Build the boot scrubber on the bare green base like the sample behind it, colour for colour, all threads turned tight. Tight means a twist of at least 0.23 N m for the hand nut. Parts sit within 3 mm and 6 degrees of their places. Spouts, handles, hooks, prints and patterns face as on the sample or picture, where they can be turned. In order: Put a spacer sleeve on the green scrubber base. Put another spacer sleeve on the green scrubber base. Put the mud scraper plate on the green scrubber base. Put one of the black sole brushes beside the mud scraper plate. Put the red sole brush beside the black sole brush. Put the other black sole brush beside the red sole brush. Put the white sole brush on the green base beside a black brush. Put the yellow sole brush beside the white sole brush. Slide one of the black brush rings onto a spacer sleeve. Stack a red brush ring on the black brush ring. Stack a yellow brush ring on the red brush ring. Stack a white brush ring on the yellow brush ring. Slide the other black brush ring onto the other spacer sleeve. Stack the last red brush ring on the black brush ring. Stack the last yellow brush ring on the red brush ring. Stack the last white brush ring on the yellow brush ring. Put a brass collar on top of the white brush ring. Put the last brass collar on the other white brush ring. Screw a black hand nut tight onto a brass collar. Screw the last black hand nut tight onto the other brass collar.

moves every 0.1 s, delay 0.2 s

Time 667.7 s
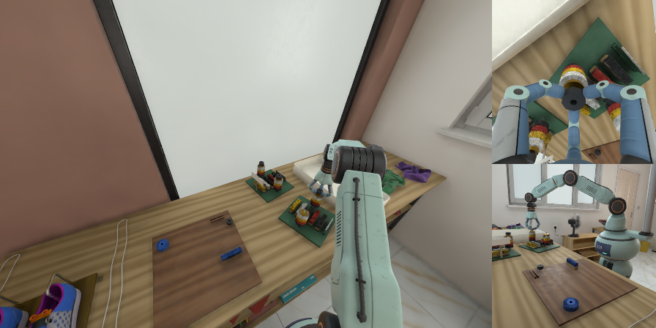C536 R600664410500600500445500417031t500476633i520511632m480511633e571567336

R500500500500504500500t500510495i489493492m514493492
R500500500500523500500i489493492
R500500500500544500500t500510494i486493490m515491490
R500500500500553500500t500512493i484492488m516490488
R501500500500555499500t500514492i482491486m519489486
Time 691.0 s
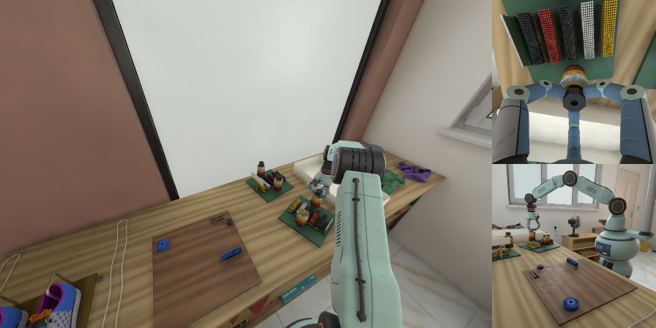C536 R600665410500600500483500599031t500477633i521512633m480512633e571568337

Rt500515489i478487482m522488482
R500499500500504500500t500517489i476487480m524487480
R500499500500521500500i477488481
R500498499500541499500
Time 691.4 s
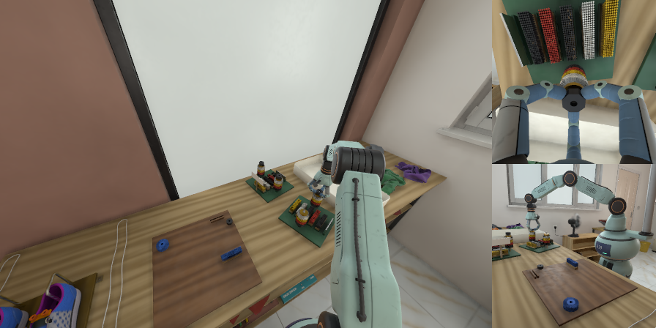C536 R600665410500600500483500599026t500479631i518509632m481510631e571568337

R500498499500550499500m522486482
R500498500500551500500
R500498500500552500500
R500499500500550499500i474493482m520484482
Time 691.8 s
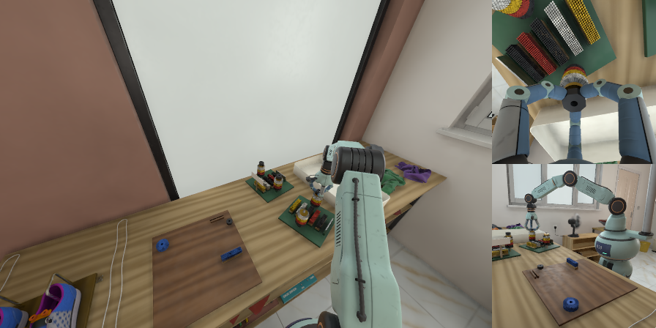C536 R600665410500600500542500591025t500480631i520507631m483512631e571568337

R499499500500538499500
R500500500500487500500m517482483
Ri472496481m517481482
hold
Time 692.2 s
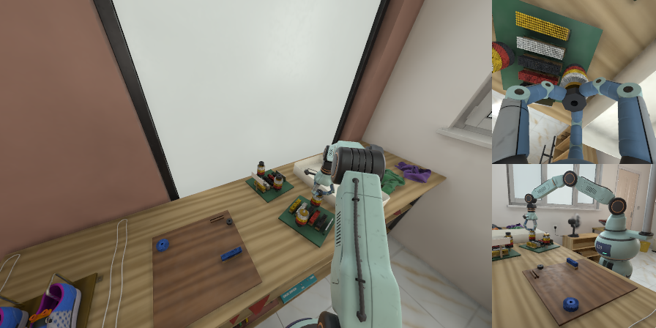C536 R600665410500600500583500555025t500480631i521505631m485514631e571568337

hold
R501500499500501500500i476492482m521484481
R501500499500506500500
R501500499500520500500
R501500499500529500500
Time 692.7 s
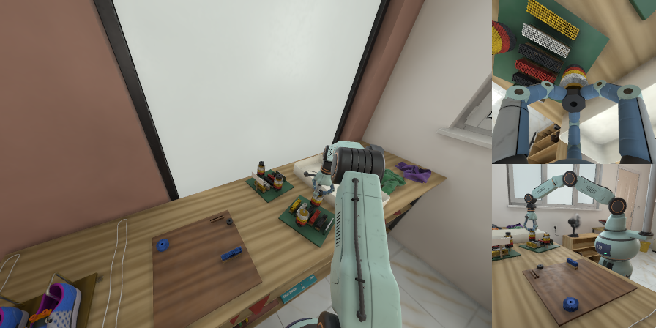C536 R600665411500600500571500570025t500480631i518508631m482511631e571568337

R500500499500519500500i474495482m519481481
hold
R500499500500502500500i472498482m517479482
hold
